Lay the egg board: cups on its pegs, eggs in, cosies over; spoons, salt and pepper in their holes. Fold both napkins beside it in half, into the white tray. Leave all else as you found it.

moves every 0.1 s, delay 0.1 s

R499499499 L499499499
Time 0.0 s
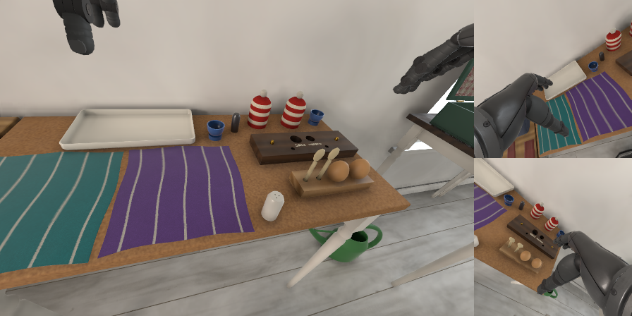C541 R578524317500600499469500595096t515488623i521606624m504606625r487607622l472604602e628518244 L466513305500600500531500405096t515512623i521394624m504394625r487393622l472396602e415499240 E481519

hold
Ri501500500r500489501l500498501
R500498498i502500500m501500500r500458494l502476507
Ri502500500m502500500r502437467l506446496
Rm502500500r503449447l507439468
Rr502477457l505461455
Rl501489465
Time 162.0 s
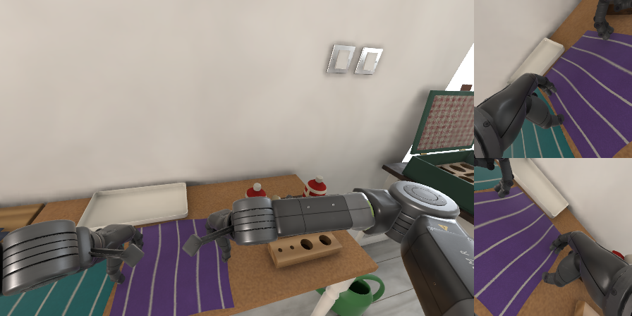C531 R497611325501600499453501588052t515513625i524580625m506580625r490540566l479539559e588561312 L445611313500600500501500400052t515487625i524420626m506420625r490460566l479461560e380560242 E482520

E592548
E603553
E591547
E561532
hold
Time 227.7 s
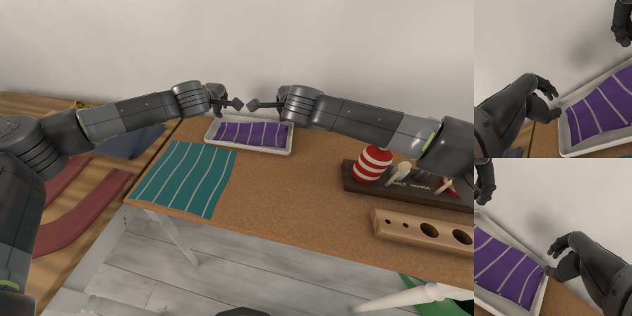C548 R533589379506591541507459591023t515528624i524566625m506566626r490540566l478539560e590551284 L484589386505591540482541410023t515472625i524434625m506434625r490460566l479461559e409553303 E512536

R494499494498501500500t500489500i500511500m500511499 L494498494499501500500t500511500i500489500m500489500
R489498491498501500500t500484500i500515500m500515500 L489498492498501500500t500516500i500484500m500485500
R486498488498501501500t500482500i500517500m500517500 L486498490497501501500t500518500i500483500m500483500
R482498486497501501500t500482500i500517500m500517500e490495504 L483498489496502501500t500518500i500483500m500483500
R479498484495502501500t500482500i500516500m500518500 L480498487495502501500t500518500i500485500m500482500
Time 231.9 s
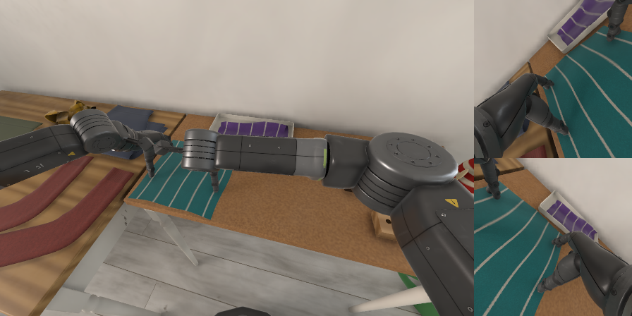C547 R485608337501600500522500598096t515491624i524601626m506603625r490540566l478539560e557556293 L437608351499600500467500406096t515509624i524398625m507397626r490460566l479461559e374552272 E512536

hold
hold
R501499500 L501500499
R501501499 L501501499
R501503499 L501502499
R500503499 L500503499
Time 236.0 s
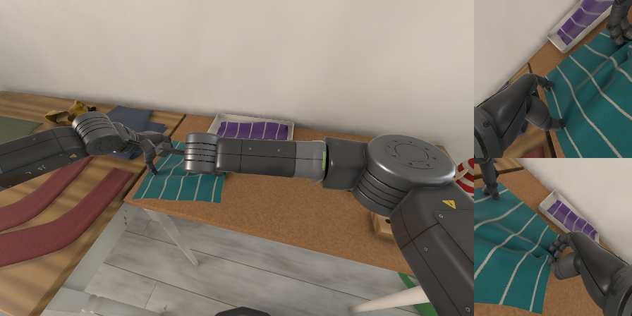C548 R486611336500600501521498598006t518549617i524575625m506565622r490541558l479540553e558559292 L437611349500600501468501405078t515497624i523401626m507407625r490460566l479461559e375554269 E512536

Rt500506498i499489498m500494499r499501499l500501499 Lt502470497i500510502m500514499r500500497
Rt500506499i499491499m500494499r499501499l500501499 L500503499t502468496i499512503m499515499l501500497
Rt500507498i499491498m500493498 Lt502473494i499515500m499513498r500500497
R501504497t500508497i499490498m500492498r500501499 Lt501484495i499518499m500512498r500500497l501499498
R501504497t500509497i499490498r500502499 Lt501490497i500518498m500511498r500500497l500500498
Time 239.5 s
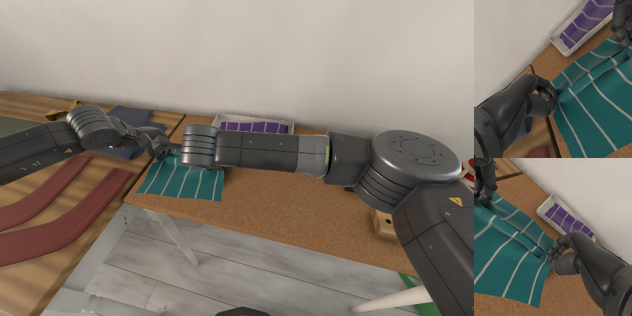C548 R485605335500600501521499598000t517551620i523566625m506561624r490543556l478541551e558556291 L438605349500600502468502405000t518447619i523435624m506443624r490457556l478458551e375553269 E512536

R501494499
hold
hold
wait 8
R500503499
R500507499
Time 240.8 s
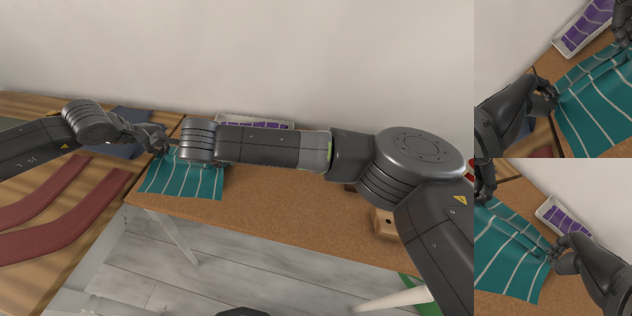C547 R485601338500600501522499598000t518551620i524566625m506561625r490543556l478541551e557553293 L437601352500600502467502406000t518447619i523435624m506443624r490457556l478458551e373551272 E512536

R501511499
R501512499 Lm499511495
R501511499
R501507499 Lt500487493
R501503499 L500498499i499510497
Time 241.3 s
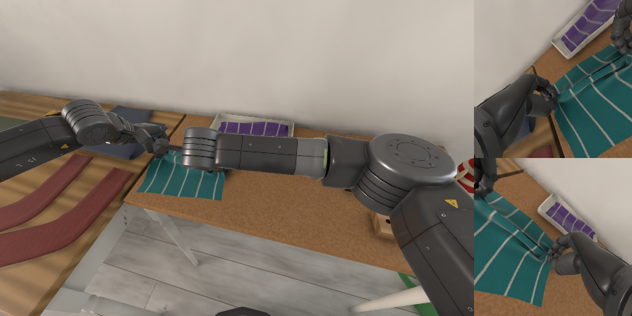C548 R485609336500600501521499598000t518551620i524566625m506561625r490543556l478541551e558559291 L438603349500600502468502405000t518447619i523435624m506444624r490457556l478458551e375553269 E512536

hold
hold
Rt500511495i499490497m500491496
Rt498493501i499500499m500502499r500498504l501499502
Rt497470505i500512501m500516501r500496505l501498506
Rt497461505i500517501m500521501r500498509l500498505
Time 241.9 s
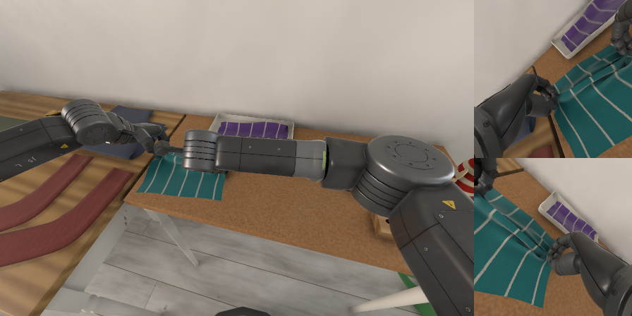C548 R485610336500600501521499598008t516543622i523568625m506564624r490541559l479540553e558559291 L438603349500600502468502405000t518447619i523435625m506445624r490457556l478458551e375553269 E512536

Rt499466503i500517501m500519501l500499503
Rt500483500i500511499m500512500l500500502
R501499499i500506499r500500502
Rm500501500l500500502
Rm500499500
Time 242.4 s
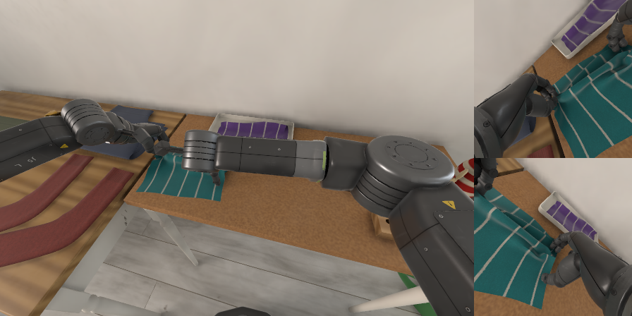C547 R485607338500600501522499598060t515510624i524587625m506584625r490540566l478539558e557557293 L437601352500600502467502406000t518447619i523435625m506445624r490457556l478458551e373551272 E512536

Ri499499500m500498500l500500502
hold
R501500499i499498500l501500501
R501502499i500497500
R501503499
R501502499i500497500
R501502499t500501500
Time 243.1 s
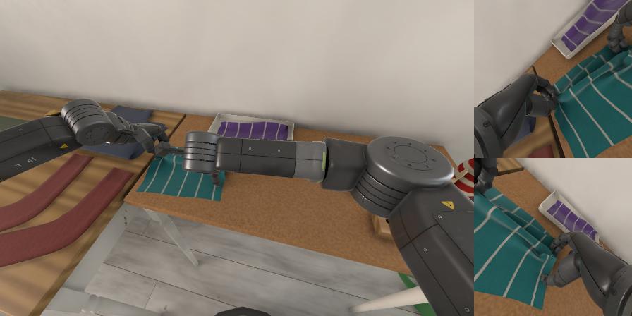C548 R485610336500600501521499598058t515510624i524584625m506583625r490540566l479539560e558559291 L438603349500600502468502405000t518447619i523435625m506445624r490457556l478458551e375553268 E512536

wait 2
R501502498t500495500i499504500m500507500
R501502497502500500500t500488500i499512500m500514500
R500502496t500480499i499518500m500522499
R500502495502500499500t500474496i499519498m500526497
R499503493t500472493i499514497m500522497
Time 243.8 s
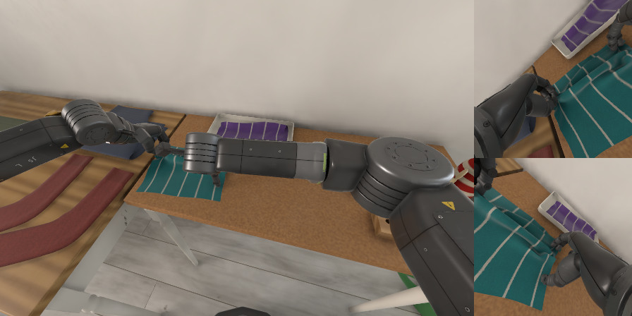C548 R485610336500600503521498598082t515502625i523599625m506600625r490540566l479539560e558560291 L438603349500600502468502405000t518447619i523435625m506445624r490457556l478458551e375553269 E512536

R499502493t501480493i499510496m500514497
R500501494501500500500i499503499m499507499
R500500495t500505503i499498501m499502500
R501500495t499510505i499494502m500498501
R500501496i499492503m500496502
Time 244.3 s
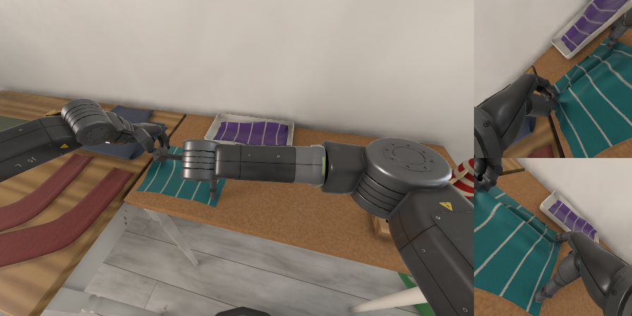C547 R484609335501600504522496598096t516480620i523611622m506616623r490540566l479539560e557558293 L437601352500600502467502406000t518447619i523435625m506445624r490457556l478458551e373551272 E512536

R500502496t499510504i499491503m500495502
R500503496t499510503i499491503m500495501
R500502495t500510504i499490503m500494501
R500502495t500510503i500492502m501495500
R500503495t500509503i500492502
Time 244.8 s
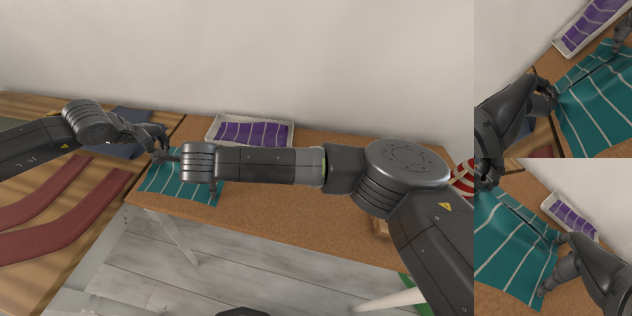C548 R484611332500600503521497598096t515487623i523601626m506607625r490540566l479539560e558560291 L438603349500600502468502405000t518447619i523435625m506445624r490457556l478458551e375553269 E512536

R500503495m501498500
R501502496
R501502497
Ri499498500m500501500
Rm500501500
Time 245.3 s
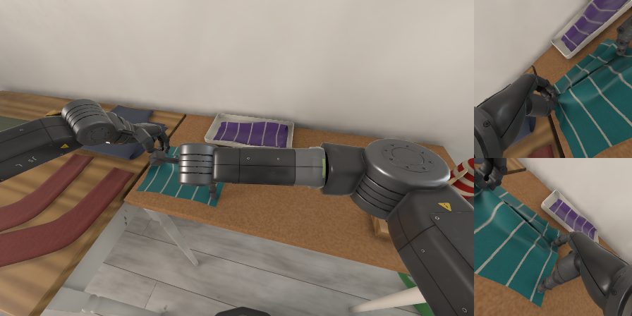C548 R484611330500600503521497598094t515491624i523596627m507605625r490540566l479539560e558560291 L438603349500600502468502405000t518447619i523435625m506445624r490457556l478458551e375553269 E512536

Rt500503501i499499500
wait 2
R501501499500500500500t500502500i500501500
R501499499497500500500t500501500
R501498500495500501500
R501498502494500501500t500499500
R502499503494500501500t500497500i500501500
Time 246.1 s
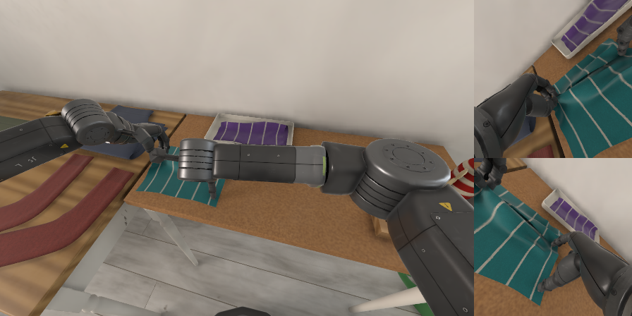C548 R484610330499600498521502598093t515492624i523595627m507605625r490540566l479539560e558560291 L438603349500600502468502405000t518447619i523435625m506445624r490457556l478458551e375553269 E512536

R502500504
R502502506i501502499
R503502507t500499500i501503499
R503501507i501505499
R503501507i501505500
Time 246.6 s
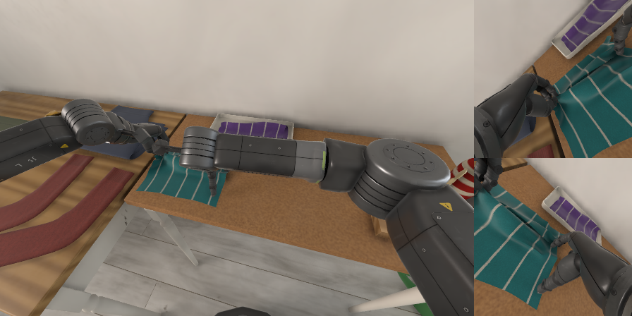C548 R485610333499600495521505598094t515489623i523592627m507605625r490540566l479539560e558560292 L438603349500600502468502405000t518447619i523435625m506445624r490457556l478458551e375553269 E512536

R502501507i501506499
R502501507i501506498
R502501506i501508498
R503501506i500508498
R503500506
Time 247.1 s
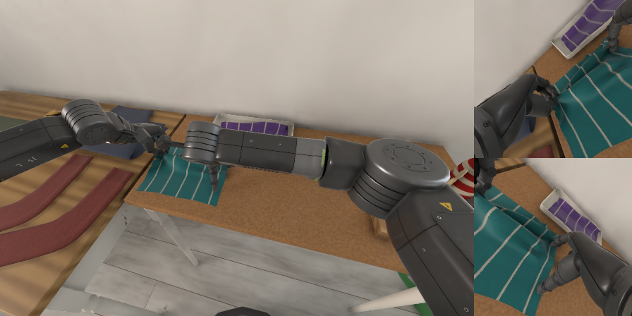C548 R485610336499600494521506598096t515489623i524598626m506603625r490540566l479539560e557560292 L438603349500600502468502405000t518447619i523435625m506445624r490457556l478458551e375553269 E512536

R503501507
R502501506m500504500
Ri500499500
Rm499507500
Ri500498501m499508500
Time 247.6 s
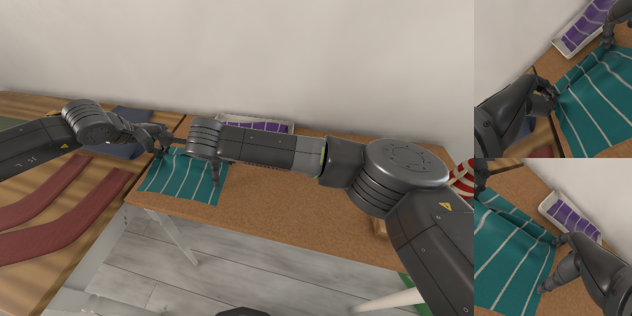C548 R486610339499600495521506598096t515489623i523600625m507601626r490540566l479539560e557560291 L438603349500600502468502405000t518447619i523435625m506445624r490457556l478458551e375553269 E512536

Ri500497501m499508499
Rm500509499
Ri500497501
Rm500508499
Ri500497501
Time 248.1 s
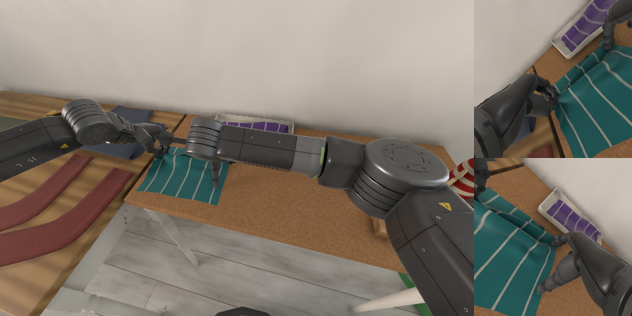C548 R486610339499600495521505598096t515489623i523598626m506604625r490540566l479539560e557560291 L438603349500600502468502405000t518447619i523435625m506445624r490457556l478458551e375553269 E512536

Ri500498500
Rm500497500
R501499499500500500500t500505501i500499501m500494501
Rt500510501i500496500m500489501
R501499500499500500500t500514501i500492499m500486501
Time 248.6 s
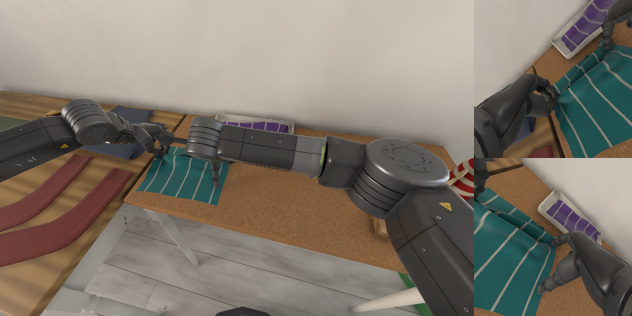C548 R486610339499600495521505598094t515492624i523596627m506607625r490540566l479539560e557560291 L438603349500600502468502405000t518447619i523435625m506445624r490457556l478458551e375553269 E512536

R501499501t500512500i500494499m500488500
R500499501t500511500i500493499m500489500
R500499501t500511500i500490500m500489500
R500499502t500513500i500490500m500488500
R501499503t500511500i500489500m500488500
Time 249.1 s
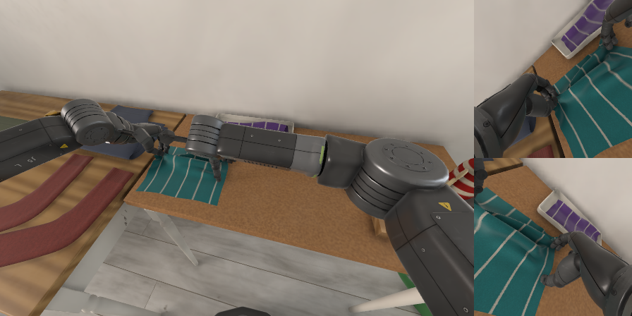C548 R486610340499600494521506598060t515511625i523584626m506587626r490540566l479539560e557560291 L437603349500600502468502405000t518447619i523435624m506445624r490457556l478458551e375553268 E512536

R501499503t500509500i500489500m500488500
R501499502t500500499i500498499m500498499
R500500502t500509498i500495499m500494499r500500498l500500498
R500500502t500501500i500497500m500496500r500500499l500499500
R501500503t500506500i500495500m500496500l500500499
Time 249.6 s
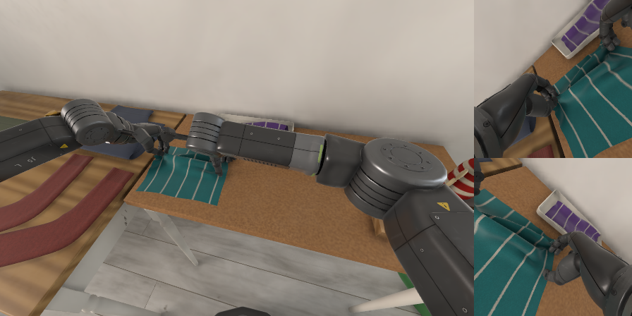C548 R486610342499600494521506598037t515523624i523574625m506576625r490540565l479539559e556560291 L438603349500600502468502405000t518447619i523435624m506445624r490457556l478458551e375553268 E512536

R501499502t500497501i501500500m500500501r500500501l500500501
R501500502t500501500i500499500m500499500
R501500502t500507499i500496500m500495499r500500499l500500499
R501499503t501512497i499493499m500493498r500500497l501500497
R501499503t500508498i500496499m500495499
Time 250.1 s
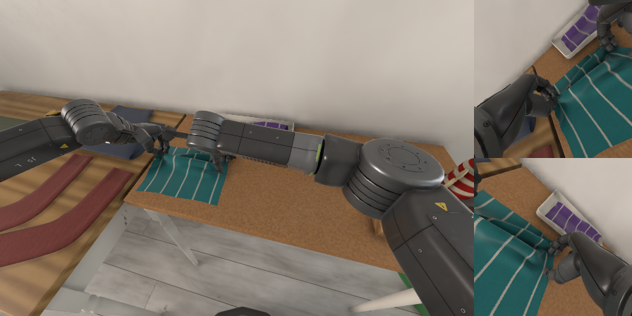C548 R486610344499600494521506598028t515527624i523569625m506571625r490540565l478539559e556560291 L438603349500600502468502405000t518447619i523435624m506445624r490457556l478458551e375553268 E512536

R501499502t499493501i500503500m500501501r500500502l500500502
R501499502i501506501m500504501r500500502l500500502
R501499502r500500502
Rl500500501
hold
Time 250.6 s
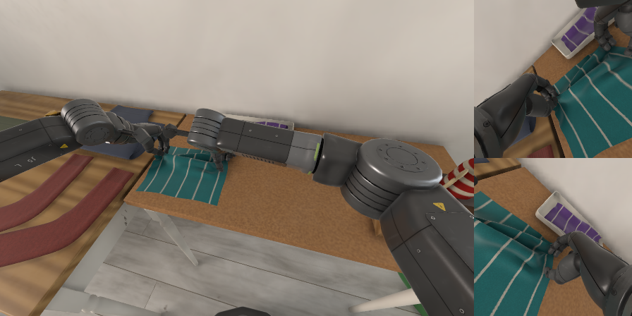C547 R486608347499600494522506597032t515523624i524570625m506572625r490540566l479539559e554558293 L437601351500600502467502406000t518447619i523435624m506445624r490457556l478458551e373551272 E512536

Ri500502500
R501500499501500500500
R500501499503500499500i500503500
R500502499505500499500i500503501
R500503499505500499500
R500503499504500500500
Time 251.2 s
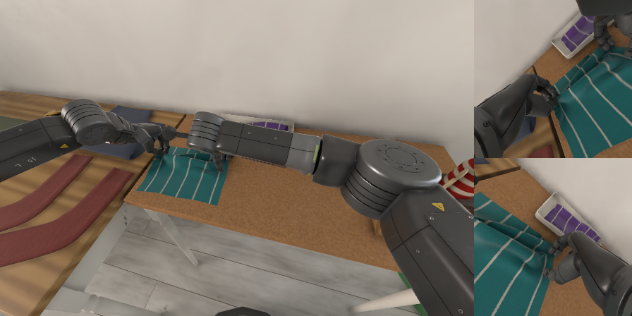C548 R486610345500600499521501598033t514523624i523570625m506572625r490540566l478539560e555561291 L438603349500600502468502405000t518447619i523435624m506445624r490457556l478458551e375553269 E512536

Ri500504501
R501502500
Rt502500500i501504500
hold
Ri501504501
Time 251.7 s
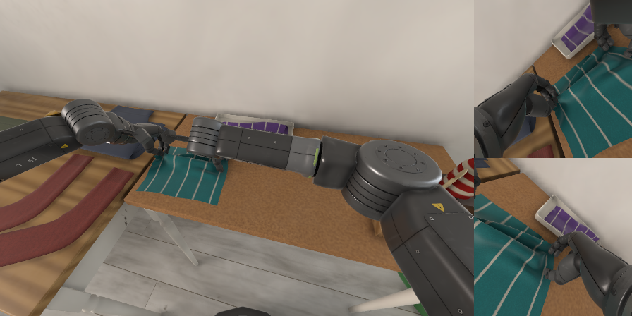C548 R486610346500600501521499598035t514522624i523571625m506572625r490540566l478539560e555561291 L437603349500600502468502405000t518447619i523435624m506445624r490457556l478458551e375553269 E512536

Rt502500501
hold
R501503499t503501501
R501503499t502503500i500497500m500498500
Rt501506500i500494500m500496501
R501502499i500493499m500496500
Rt501504499i500492499m500495500
Rt501502499i500493499m500494499
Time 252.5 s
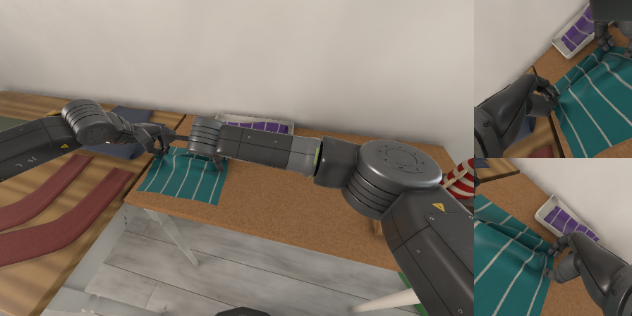C548 R486610346500600501521499598029t514523625i524566625m506567625r490540566l478539560e555561292 L437603349500600502468502405000t518447619i523435624m506445624r490457556l478458551e375553269 E512536

Ri500495500m500495500
Ri500496500m500495500
Rt501501500i500495500m500496500
Ri500494500m500495500
Ri499494500m500495500
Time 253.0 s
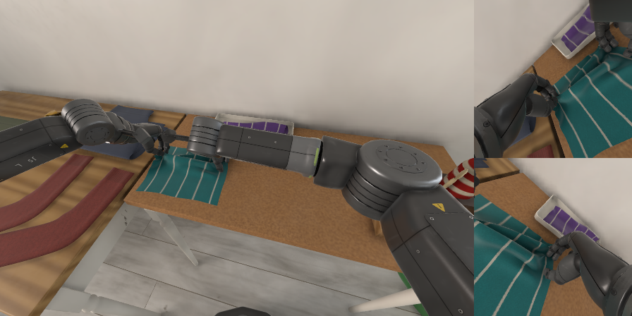C548 R486610346500600501521499598023t515522624i524561626m506560625r490540566l478539560e556561291 L438603349500600502468502405000t518447619i523435624m506445624r490457556l478458551e375553269 E512536

R500503498i499498499m500496500
Rm500495500
R500503497m500495500
Rm500495500
Ri500499500m500495500
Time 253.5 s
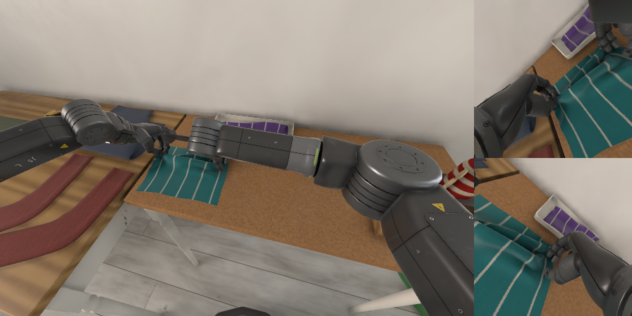C548 R486610346500600502521498598017t515524624i524560625m506552625r490540566l478539560e556561291 L438603349500600502468502405000t518447619i523435624m506445624r490457556l478458551e375553269 E512536

Rm500495500
Rt501503500m500500499
Rt501514497i499494498m500495497r500501499l501500499
Rt502525493i498489496m499491494r500500497l501500497
Rt503529490i497486494m499488493
Ri498488495m499491495r500500497l501500497
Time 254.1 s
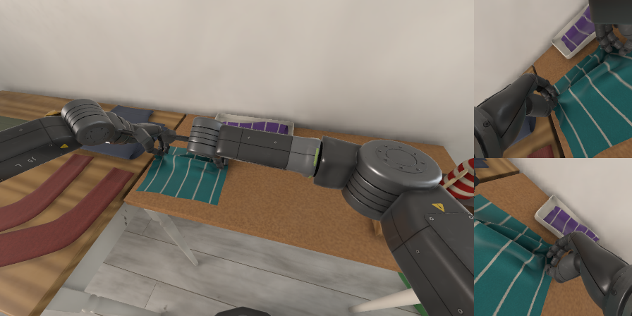C548 R486611346500600501521499598000t516539621i523554623m505545622r490540564l479539558e555561291 L437603349500600502468502405000t518447619i523435624m506445624r490457556l478458551e375553269 E512536

Rt501513495i499492497r500500497l501500497
Rt498491505i501502503m501505505r500500503l500500503
R501499499t498493505
Rt498496504i501500502
Rt498500502i501497501
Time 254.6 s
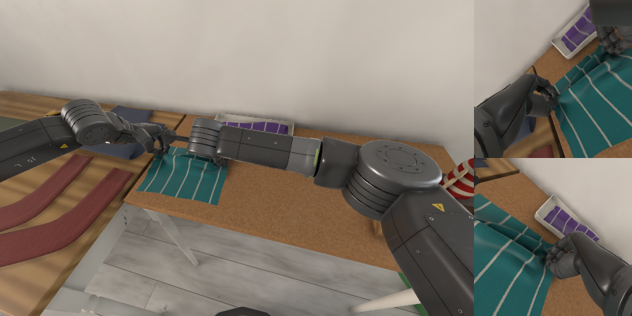C548 R486610346500600501521499598000t517540623i523552625m506544624r490540565l479539559e555561291 L437603349500600502468502405000t518447619i523435624m506445624r490457556l478458551e375553269 E512536

Rt498503501i501497500
R500501499t498504500i500496499
Rt498505500
Rt498506499
Rt498506499
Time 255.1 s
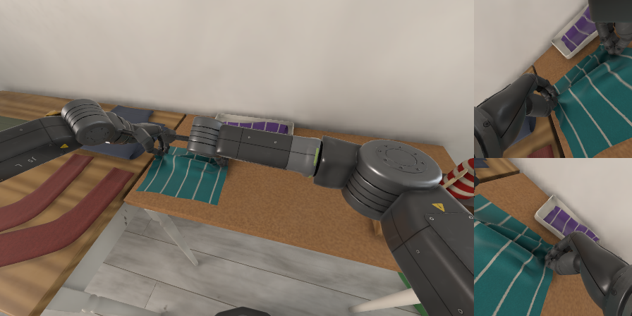C548 R486610346500600501521499598000t517541625i525550626m506546625r490540566l479539559e555561291 L437603349500600502468502405000t518447619i523435624m506445624r490457556l478458551e375553269 E512536

Rt499512495i498494498m500495497r500500499l500500499
Rt501522490i496489496m499491495r500500497l500500497
Rt502530485i495485493m498487492l501500497
Rt502528486r500500497
Rm499490493r500500497l501501497
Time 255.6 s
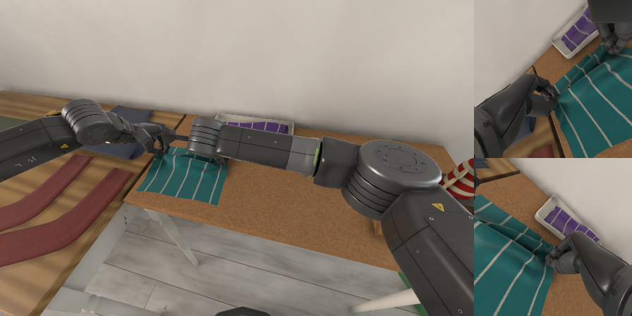C548 R486610346500600501520499598000t516545624i521551626m505543624r490540563l479539557e555561291 L437603349500600502468502405000t518447619i523435624m506445624r490457556l478458551e375553269 E512536

Ri498484493
Rr500500497l500500498
Rr500500497l500500498
Rl500500498
Rr499501498l500501498
hold
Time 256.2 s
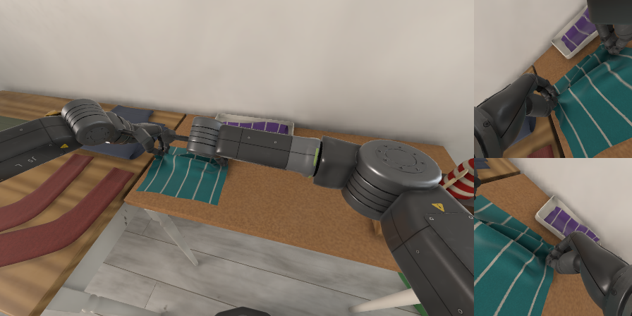C547 R485608348500600501521499598000t516545624i521552626m506543624r490540557l479540552e555559293 L437601352500600502467502406000t518447619i523435624m506445624r490457556l478458551e374551272 E512536

Rl500501499
Rr500501499l500501499
R501499499500500500500t502525487m499491494
R501498499t500508497i501497499m501507502r500500501l500500501
R502498499499500500500t499472504i504530503m502538506r500499503l500499503
R502498499498501500500t499453502i503545501m502556503r500499508l500499505
R502499498t499447500i502547498l500499504
R501501498499500500500t500465496i498539492m498533497
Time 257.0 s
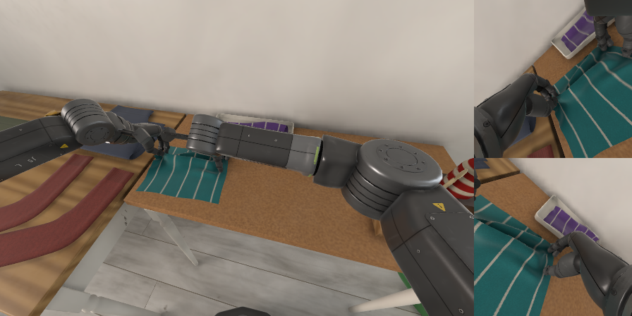C548 R486610345500600500521500598071t515505627i525592628m508591628r490540563l478540556e555561291 L438603349500600502468502405000t518447619i523435625m506445624r490457556l478458551e375553269 E512536

R501500498i497526491m498524494r500500502l500500502
R501499497i497518492m498519494r500500502 Lm500510495
Ri498508496m500507498l501500502
R500499497i499503499m500495502
R500499496i500499501m501491503
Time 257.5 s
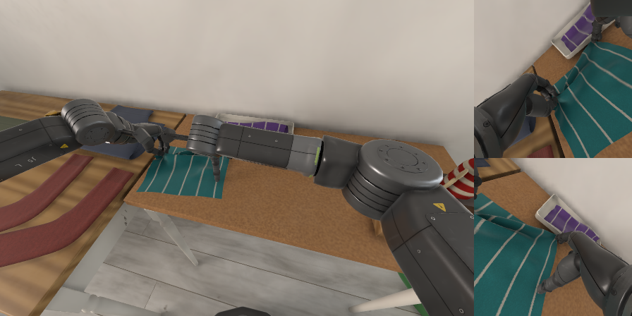C548 R486610345500600499521501598096t515489623i522617619m506612623r490540566l479540558e556561291 L438603349500600502468502405000t518447619i523435625m506445624r490457556l478458551e375553268 E512536

R500499496i501496502l500499501 Lt500486493
R500499496i501493503
R500499497i501492504
R500499496i501494502
R500499496i501497501 Li499511497
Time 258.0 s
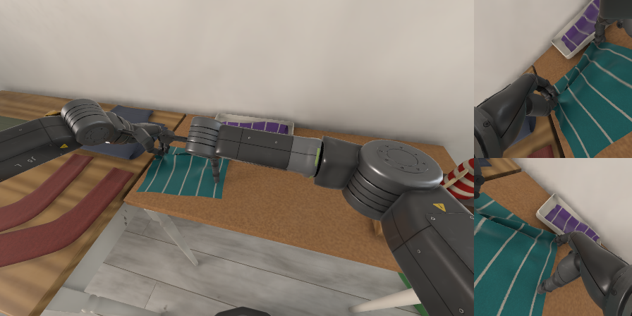C548 R485610343500600499521501598096t515489623i523607624m506606625r490540566l478539559e556561291 L438603349500600502468502405000t518447619i523434625m506445624r490457556l478458551e375553268 E512536

hold
R500499497
R500499496
R500499496
R500499496
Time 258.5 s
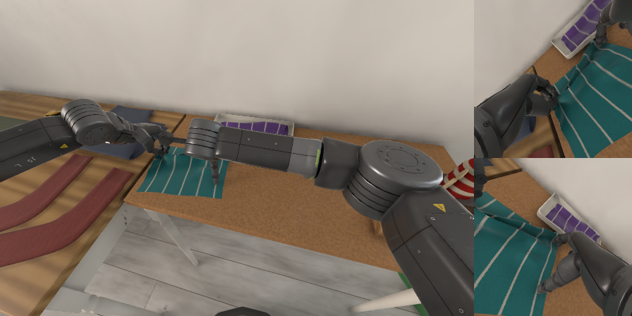C547 R485608344500600499522501598096t515489623i524605624m506606625r490540566l478539559e555559292 L437601352500600502467502406000t519447620i523435625m506445624r490457556l478458551e373551272 E512536

hold
R500499497
R501498497
R500498496
R500499496
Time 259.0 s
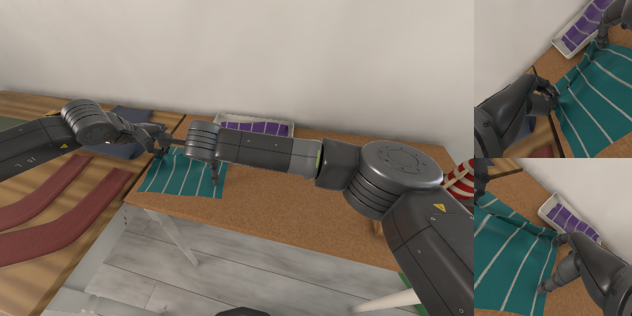C547 R485608343500600499522501598096t515489623i524605624m506606625r490540566l478539559e555559292 L437601352500600502467502406000t519447620i523435625m506445624r490457556l478458551e373551272 E512536

R500499496
R500499496
hold
R500499497
R500499496
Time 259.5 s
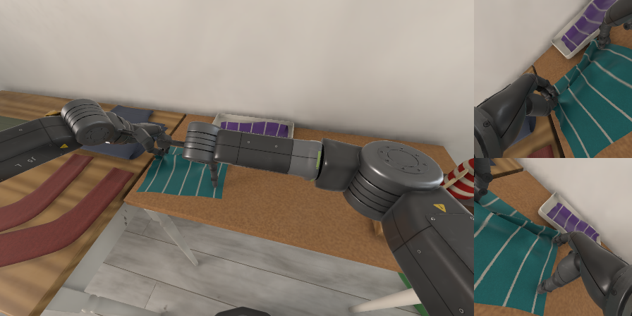C547 R484608342500600499522501598096t515489623i524605624m506606625r490540566l478539559e555559292 L437601352500600502467502406000t519447620i523435625m506445624r490457556l478458551e373551272 E512536

R500499496
R501499497
R501499497
R500499496
hold
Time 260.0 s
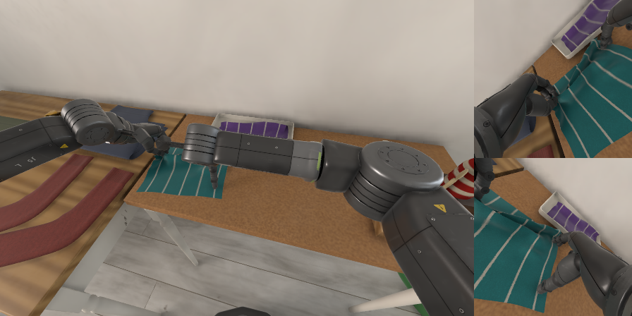C547 R484608340500600499522501598096t515489623i524605624m506606625r490540566l478539559e556559292 L437601352500600502467502406000t519447620i523435625m506445624r490457556l478458551e373551272 E512536

R500499497
hold
hold
R501499499
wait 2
R501500499
R501501499
R501502499
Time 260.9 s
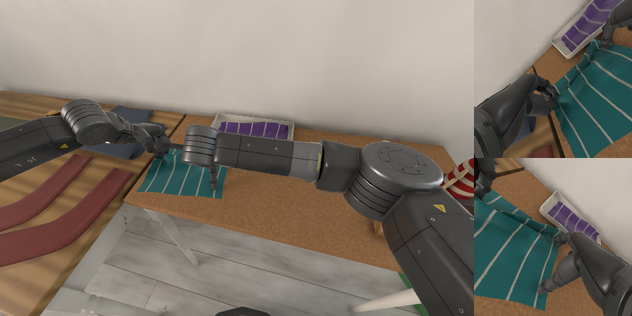C547 R484608340500600499522501598096t515489623i524605624m507606625r490540566l478539559e556560292 L437601352500600502467502406000t519447620i523435625m506445624r490457556l478458551e373551272 E512536

R501503499
R501503499
hold
Rm499499501
hold
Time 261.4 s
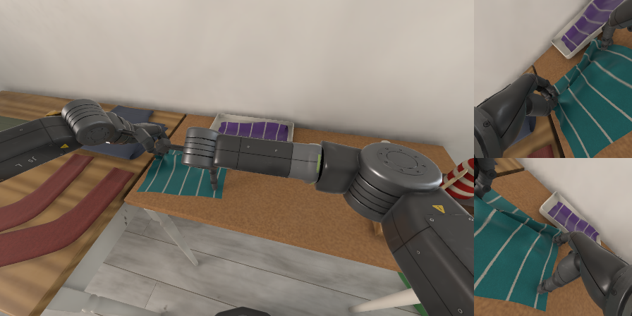C548 R484611338500600501521499598096t515489623i524605624m506605625r490540566l478539559e556562291 L438603349500600502468502405000t519447620i523435625m506445624r490457556l478458551e375553269 E512536

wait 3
Rm500499502
hold
R501498499500500500500
R501497499499500500500
R501494500498500501500
R501489502m499500500
R502486504m500500499
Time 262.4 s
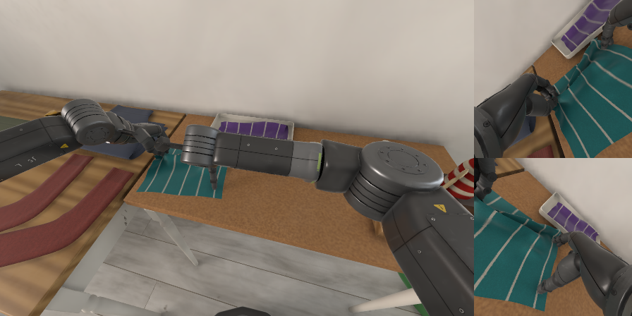C547 R484606341500600500522500598096t515489623i524605624m506605627r490540566l478539559e556559292 L437601352500600502467502406000t519447620i523435625m506445624r490457556l478458551e374551272 E512536

R502487508m500501499
R503491512
R503496514
R503500513
R502505509
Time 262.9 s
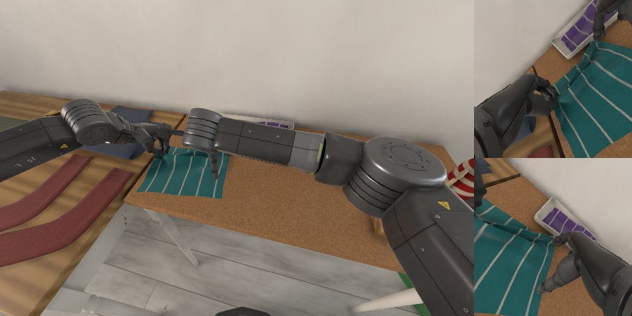C547 R485603346500600499521501598096t515489623i524605624m506605626r490540566l478539559e554557293 L437601352500600502467502406000t519447620i523435625m506445624r490457556l478458551e373551272 E512536

R502508506
R501510503
R501509500
R501507499
R501505499
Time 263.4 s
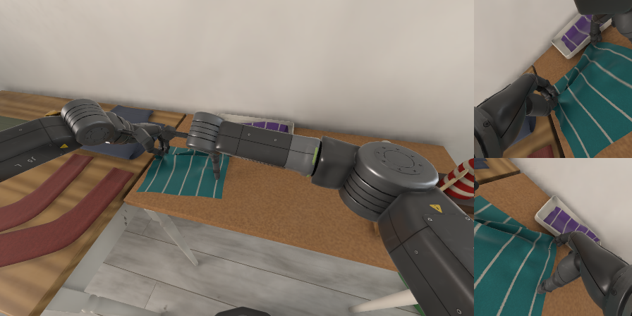C547 R485608348500600499521501598096t515489623i524605624m506605626r490540566l478539559e554560292 L437601351500600502467502406000t519447620i523435625m506445624r490457556l478458551e373551272 E512536

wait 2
Ri500499500
hold
R501502499
hold
Ri500501500
hold
